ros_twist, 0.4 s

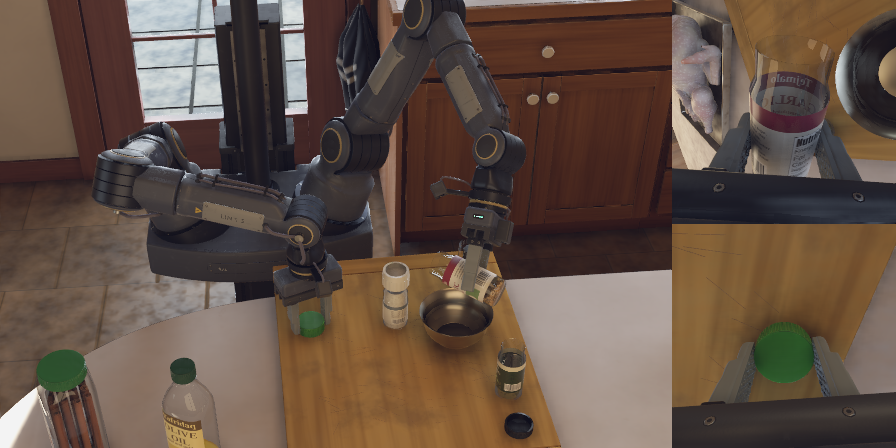R 441 91 37, 0 0 -100, 36 -93 0, 48. L 540 355 185, 62 -27 -74, -65 35 -67, 49. Camera 1830 71 1303, -80 4 -60, 7 100 -2

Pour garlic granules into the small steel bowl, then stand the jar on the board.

right_twist: {linear: {x: -0.001, y: 0.000, z: -0.007}, angular: {x: 0.00, y: 0.00, z: 0.00}}
right_gripper: {position: 0.069}
left_twist: {linear: {x: 0.014, y: 0.102, z: -0.061}, angular: {x: 0.65, y: -0.02, z: -0.15}}
left_gripper: {position: 0.039}
